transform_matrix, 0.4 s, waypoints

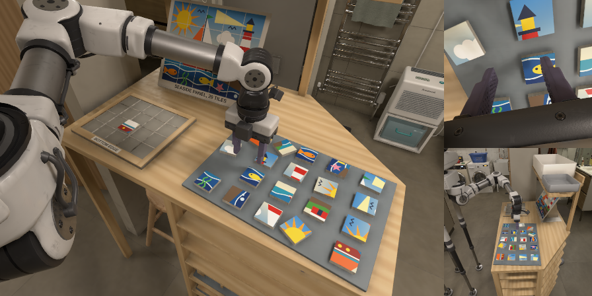R 667 -83 62, 0 0 -100, -4 -100 0, 54. Base. Camera 222 -266 539, 62 36 -69, 50 -87 -1
matrix: 0.999 -0.038 -0.003 0.667 -0.038 -0.999 0.000 -0.083 -0.003 0.000 -1.000 0.062; gripper: 0.054
base: 0.000 0.000 0.000

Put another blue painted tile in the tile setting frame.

matrix: 1.000 -0.028 0.002 0.680 -0.028 -1.000 -0.005 -0.232 0.003 0.005 -1.000 0.058
